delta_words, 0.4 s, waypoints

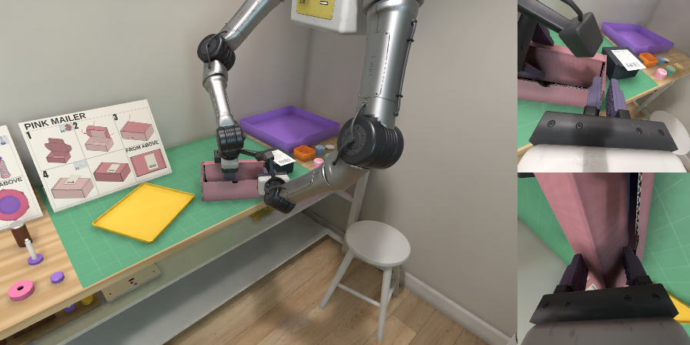R -87 549 949, -7 86 50, 13 51 -85, 58. L 50 543 903, -17 13 98, 98 -1 17, 12. Base. Camera 664, 2 51 86, 100 -3 0

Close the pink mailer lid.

R right 1 down 7 near 4 tipnear 8 tipright 1 open 12 L right 0 B500500500
